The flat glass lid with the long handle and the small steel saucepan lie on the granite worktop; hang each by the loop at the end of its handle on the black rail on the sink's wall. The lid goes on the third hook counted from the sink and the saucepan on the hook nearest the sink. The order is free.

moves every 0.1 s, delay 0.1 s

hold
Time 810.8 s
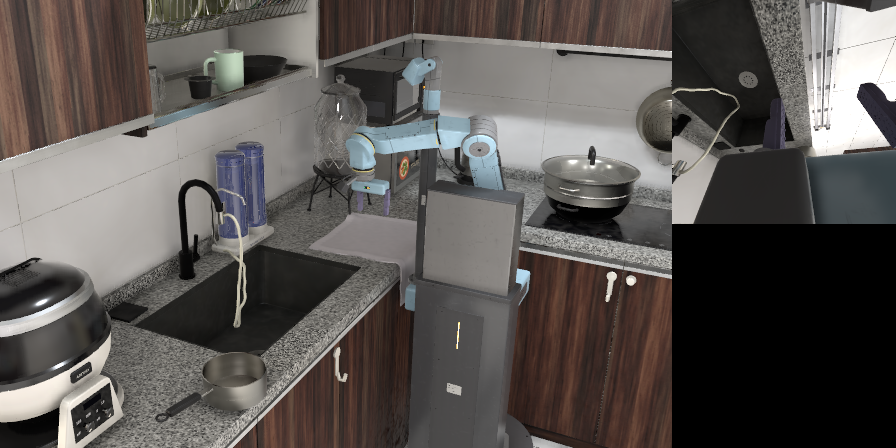C522 R521702765500600500588500452072e601642750

R500501500
R500503500e500503500
R500504500e500504500
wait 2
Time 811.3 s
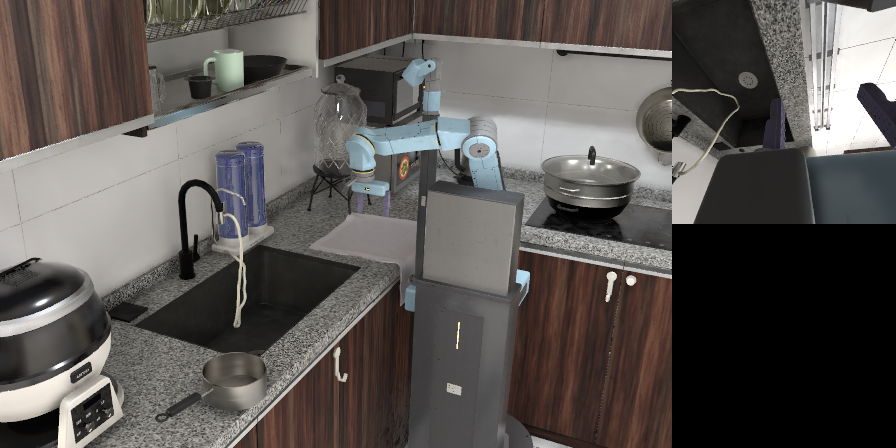C522 R521703765500600500588500452072e600643750

hold
Re501498505
Re501494512
Re501492516
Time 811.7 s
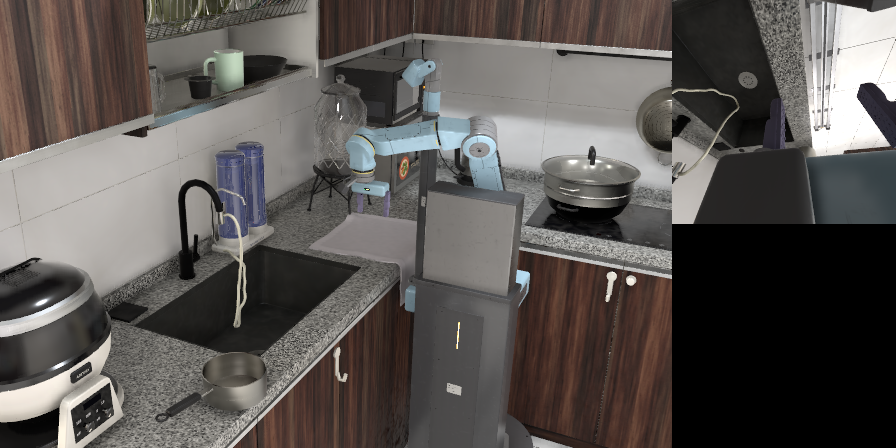C522 R521703765500600499588500452072e601642751

hold
hold
hold
hold
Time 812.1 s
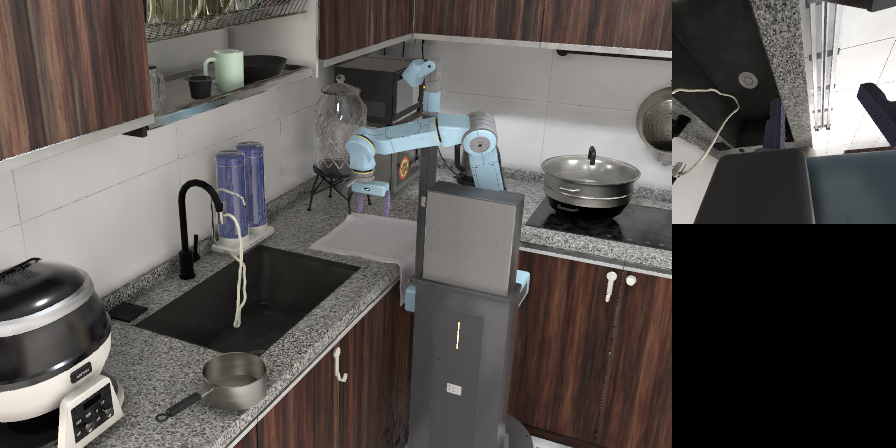C522 R521703765500600499588500452072e601640755

B500500501
B500500511
B500500525
B500500534
B501500530
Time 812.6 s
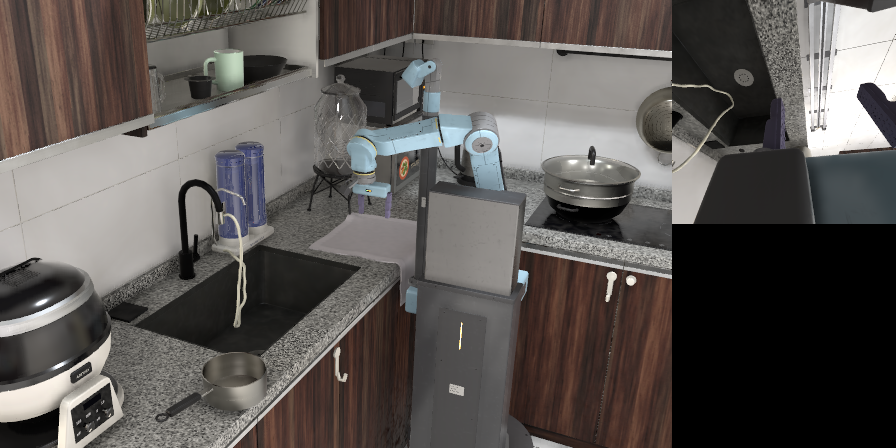C522 R522703760500600499590500457072e602640754

B501500515
hold
B500500500
B500500503
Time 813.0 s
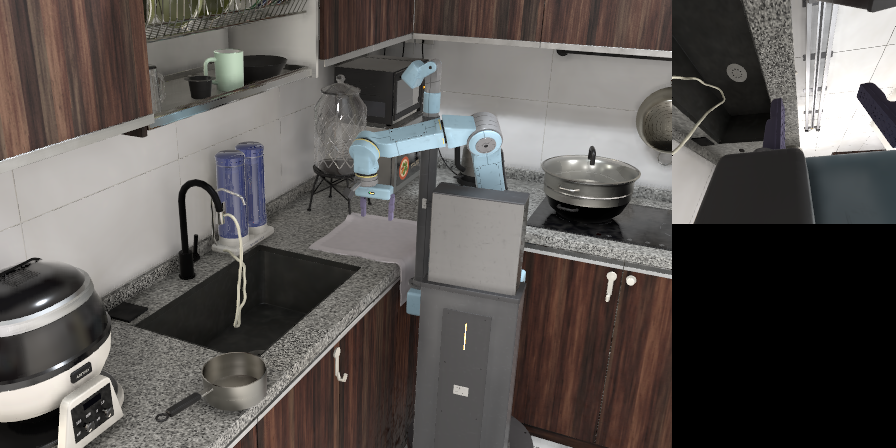C522 R523703756500600500592500461072e604640754

B500500505
B500500507
B500500508
B500500509
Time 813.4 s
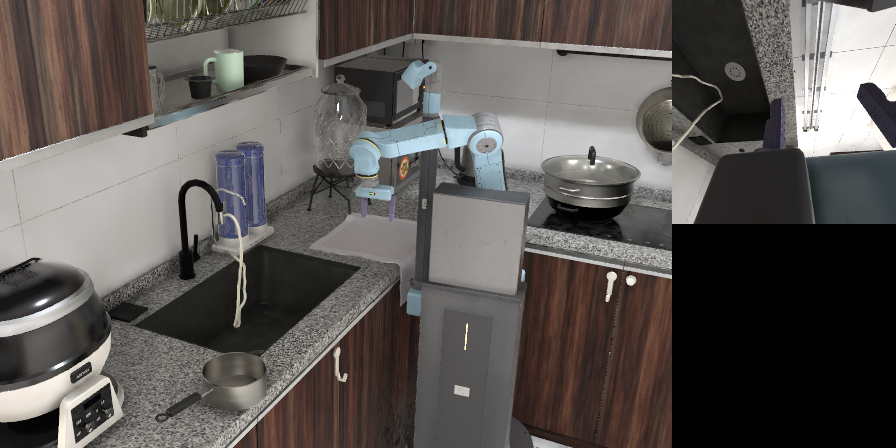C522 R523703755500600499593500462072e604640753

B500500510
B500500512
B500500513
B500500514
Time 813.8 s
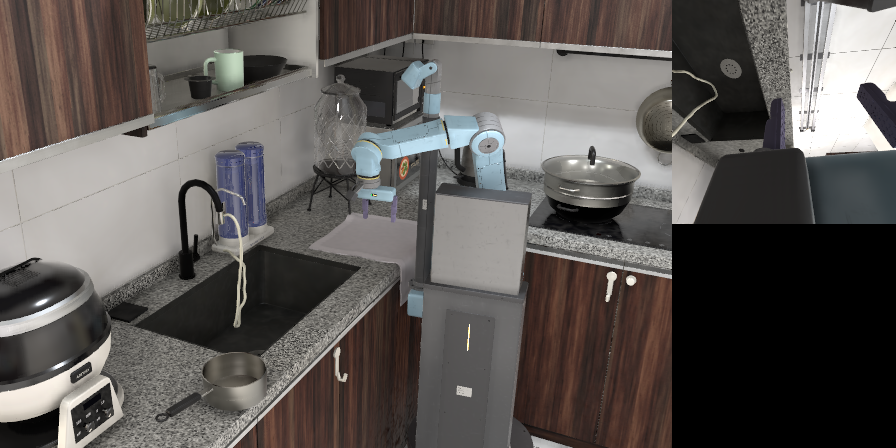C522 R524703752500600499594500465072e605640753

B500500515
B500500516
B500500516
B500500517
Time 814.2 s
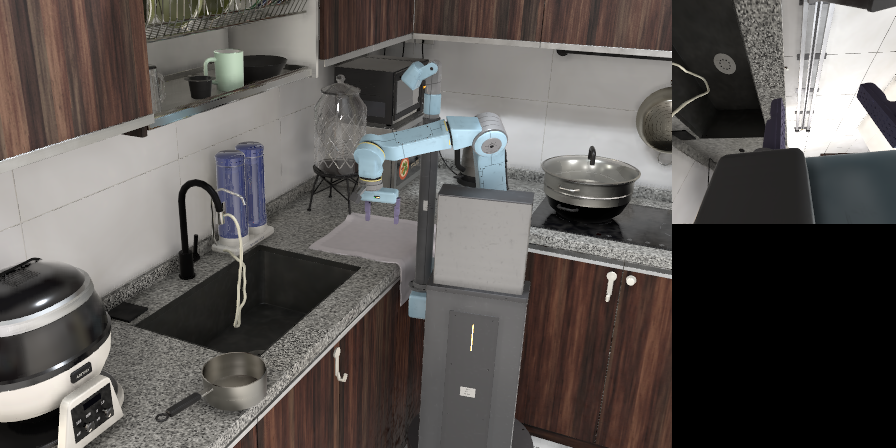C522 R526703747500600500595500470072e606640752

B500500517
B501500517
B501500517
B500500517
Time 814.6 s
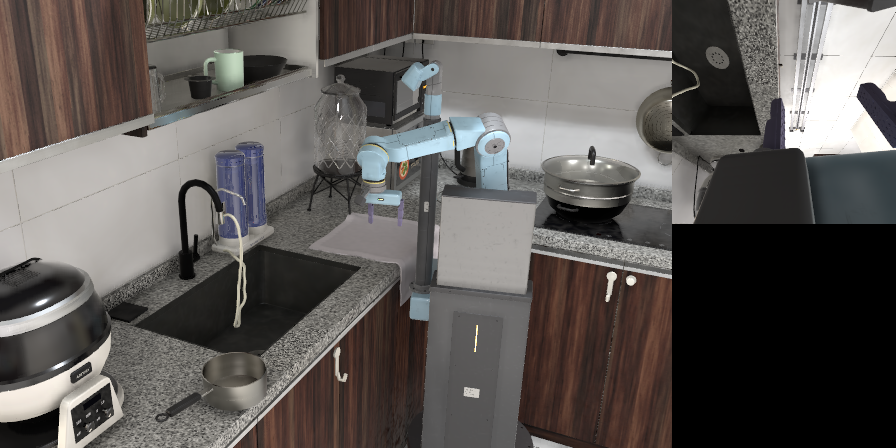C522 R528703742500600500597500475072e608640752

B500500517
B500500517
B500500517
B500500516
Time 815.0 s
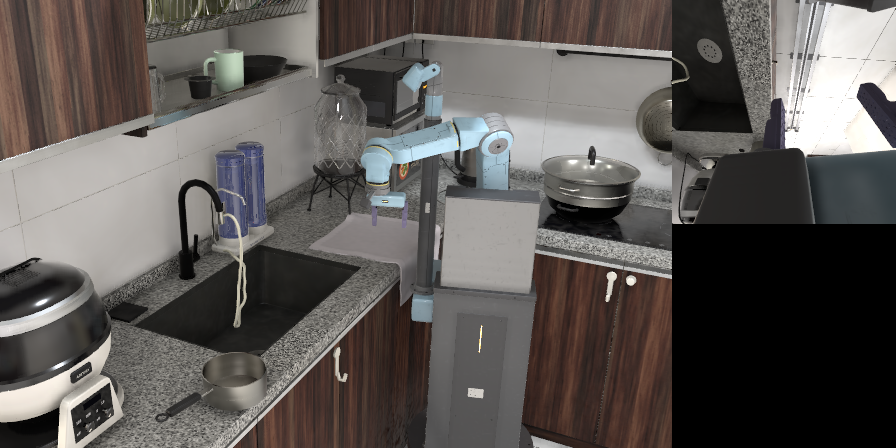C522 R530703738500600499598500480072e610640751

B500500515
B500500514
B500500513
B500500513
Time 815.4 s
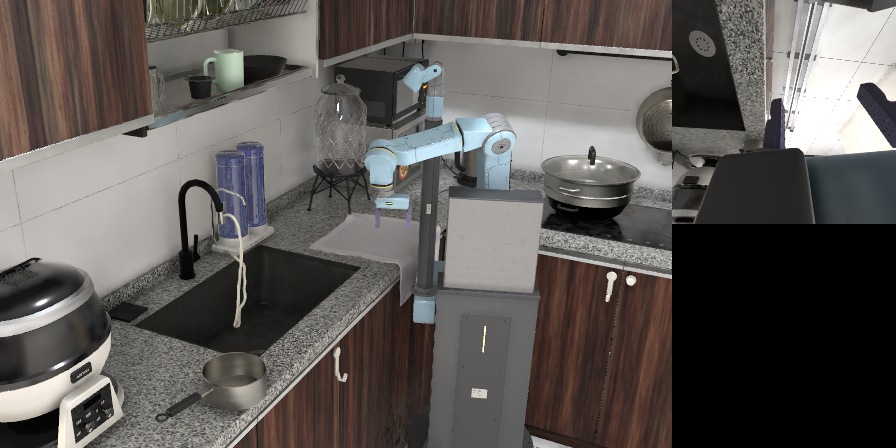C522 R532703733500600500599500484072e611640751

B500500512
B501500510
B501500509
B500499508
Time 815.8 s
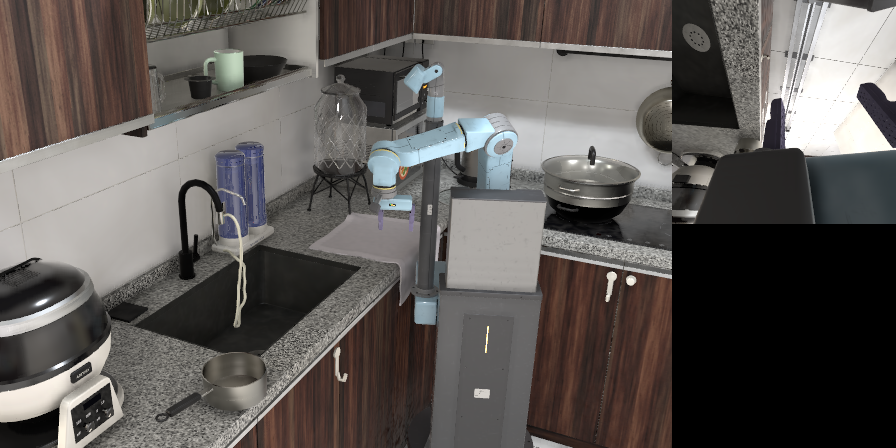C522 R534703731500600500599500488072e612640751

B500499506
B500501505
hold
B500499502
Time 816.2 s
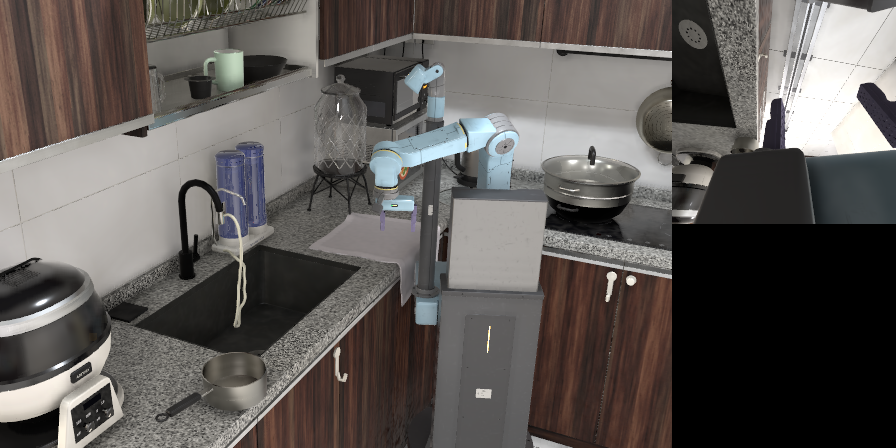C522 R535703729500600499599500490072e613640751

hold
hold
hold
hold
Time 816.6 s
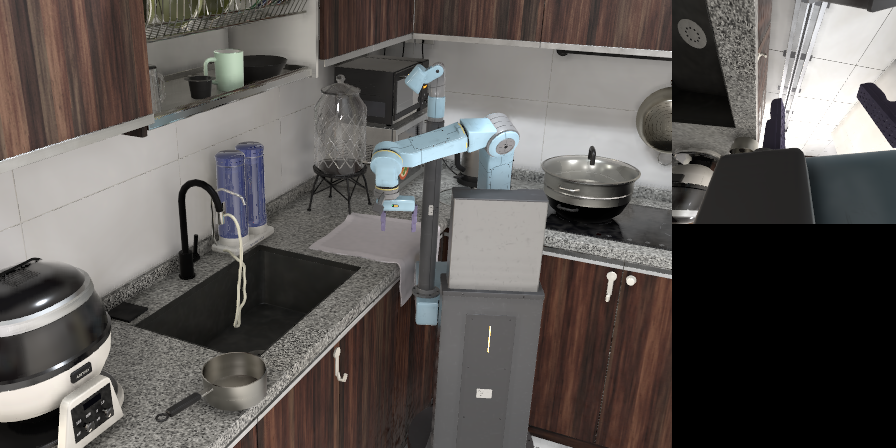C522 R536703729500600500599500490072e613640751

hold
hold
hold
hold
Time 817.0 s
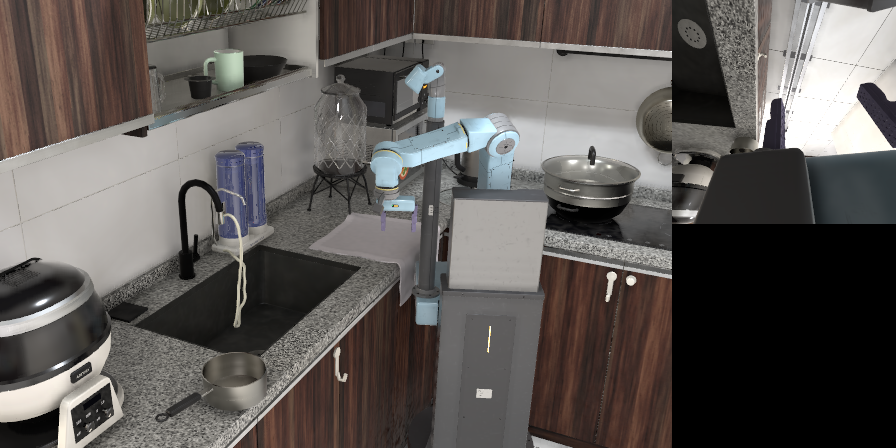C522 R536703729500600499599500490072e613640751

hold
hold
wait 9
B500500499
B500500491
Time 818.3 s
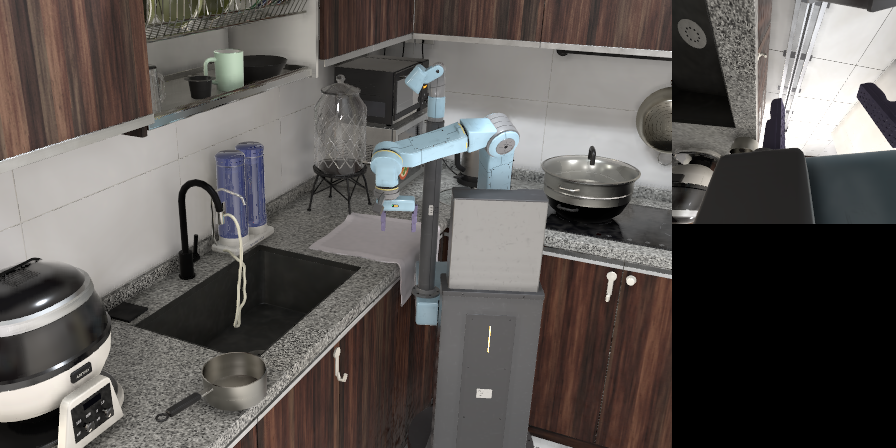C522 R536703729500600499599500490072e613640750

B500500474
B500500457
B500500445
B500500442
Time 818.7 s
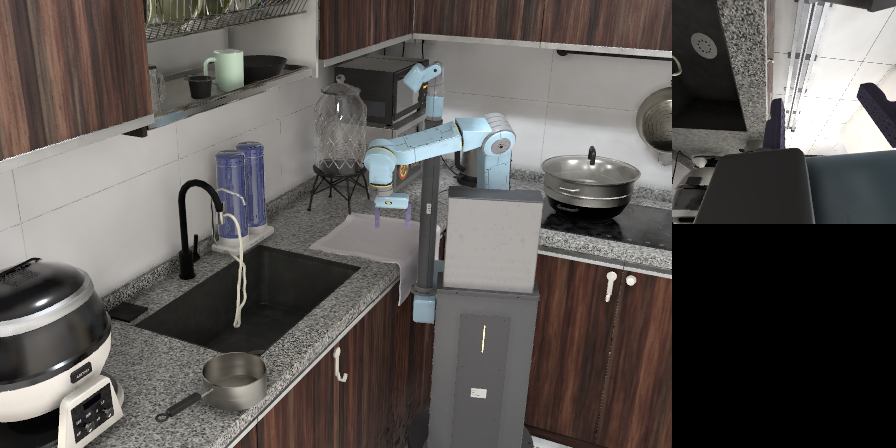C522 R531703737500600500598500481072e611640751

B500500450
B500500464
B500500483
hold
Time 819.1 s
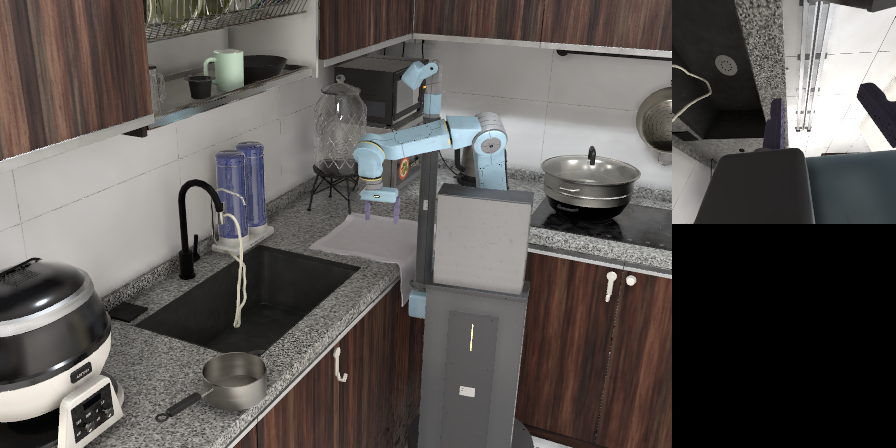C522 R526703750500600499595500468072e606640753

hold
hold
hold
hold
